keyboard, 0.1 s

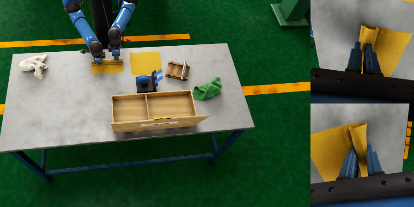R -265 1432 1091, -3 96 29, -10 -29 95, 21. L -153 1418 1115, 0 100 0, 10 0 -99, 10. Base. Camera 2312, 7 88 48, 100 -8 0

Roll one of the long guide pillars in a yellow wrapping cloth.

R> z15
